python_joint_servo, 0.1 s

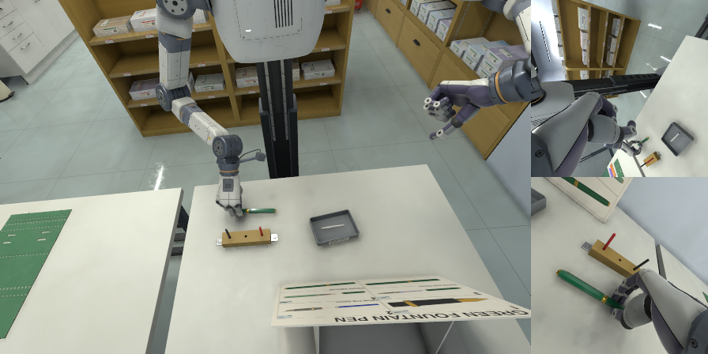R joints -10 26 -37 109 -16 -62 56, 379 -160 17, 0 -1 -100, 99 -11 0, 10, tips 15 32 124, 24 57 125, 7 57 125, -10 43 56, -22 42 51. L joints 62 74 -67 96 -55 103 9, 401 333 324, 13 -65 -75, 99 1 16, 0, tips 37 -39 120, 20 -42 64, 5 -40 64, -10 -37 59, -22 -37 55. Torso joints 907. Base. Camera 863 4 755, -64 -7 -76, 2 99 -11
right.servo_j([-0.182, 0.460, -0.638, 1.910, -0.286, -1.074, 0.981])
right.gripper.move(0.010)
right.move_thumb(0.015, 0.032, 0.124)
right.move_index(0.024, 0.057, 0.125)
right.move_middle(0.007, 0.057, 0.125)
right.move_ring(-0.010, 0.043, 0.056)
right.move_little(-0.022, 0.042, 0.051)
left.servo_j([1.080, 1.288, -1.177, 1.681, -0.959, 1.792, 0.149])
left.gripper.move(0.000)
left.move_thumb(0.037, -0.039, 0.120)
left.move_index(0.020, -0.042, 0.064)
left.move_middle(0.005, -0.040, 0.064)
left.move_ring(-0.010, -0.037, 0.059)
left.move_little(-0.022, -0.037, 0.055)
torso.move(0.907)
base.move(0.000, 0.000, 0.000)

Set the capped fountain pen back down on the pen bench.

right.servo_j([-0.181, 0.460, -0.638, 1.909, -0.287, -1.073, 0.981])
right.gripper.move(0.009)
right.move_thumb(0.015, 0.031, 0.124)
right.move_index(0.024, 0.058, 0.125)
right.move_middle(0.007, 0.058, 0.125)
left.move_ring(-0.010, -0.038, 0.059)
left.move_little(-0.022, -0.038, 0.054)
